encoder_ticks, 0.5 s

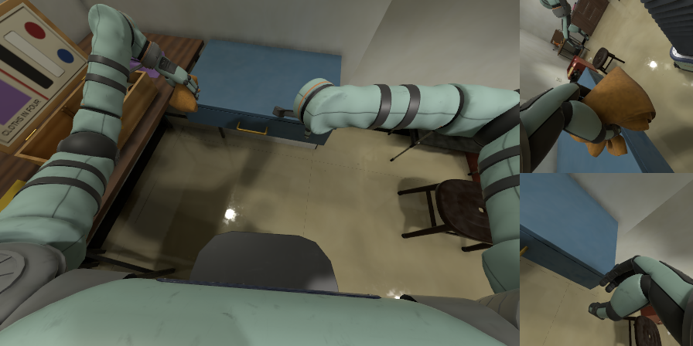R joints 83 48 -73 121 95 -130 161, 481 -114 883, 0 0 -100, 89 -46 0, 29, tips 13 19 105, 18 60 105, 3 60 105. L joints 59 39 -6 66 122 -127 -39, 594 266 889, 17 -2 -98, 16 99 0, 16, tips 13 -27 104, 18 -65 106, 3 -47 106. Torso joints 192. Base. Head 4 55. Camera 155 6 1288, 41 4 -91, 6 -100 -1
2994,2595,1216,3420,3125,569,3878,29,13,19,105,18,60,105,3,60,105,2714,2488,1982,2800,3435,604,1605,16,13,-27,104,18,-65,106,3,-47,106,192,0,0,2048,2091,2673

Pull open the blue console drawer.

2998,2596,1214,3425,3130,565,3886,29,13,18,105,18,60,105,3,60,105,2710,2491,1982,2810,3439,603,1610,15,13,-29,104,18,-64,106,4,-46,105,192,-12,3,2046,2091,2673
